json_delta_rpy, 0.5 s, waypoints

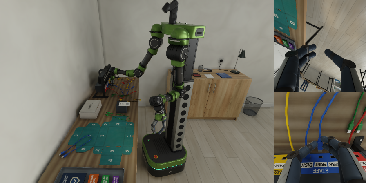R 516 -600 867, 11 -2 -99, 20 98 0, 8, tips 0 -14 144, 12 9 146, -12 11 147. L 282 427 921, 33 34 -88, -94 6 -33, 22, tips 0 20 146, 12 -19 147, -12 -19 147. Base. Camera 622 1220 1706, -21 -86 -46, -97 24 -1

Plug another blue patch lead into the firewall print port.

{"right": {"position": {"x": 17.3, "y": -5.8, "z": -3.9}, "rotation": {"roll": 7.9, "pitch": 1.5, "yaw": 1.0}, "grip": 0.00, "thumb": {"thumb_x": 0.0, "thumb_y": 7.7, "thumb_z": -2.8}, "index": {"index_x": 0.0, "index_y": -6.2, "index_z": -3.1}, "middle": {"middle_x": 0.0, "middle_y": -8.1, "middle_z": -3.2}}, "left": {"position": {"x": 0.0, "y": 0.0, "z": -0.2}, "grip": 0.17, "thumb": {"thumb_x": 0.0, "thumb_y": -0.4, "thumb_z": 0.2}, "index": {"index_x": 0.0, "index_y": 0.2, "index_z": 0.3}, "middle": {"middle_x": 0.0, "middle_y": 0.2, "middle_z": 0.3}}}
